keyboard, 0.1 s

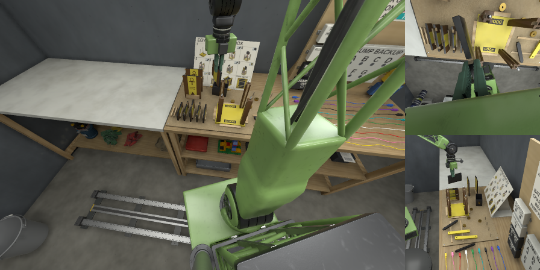R 69 326 593, 0 100 0, 98 0 21, 8. Camera 599, 0 81 59, 100 0 0

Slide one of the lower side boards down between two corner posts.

> d8 f6 s2 e6 x8
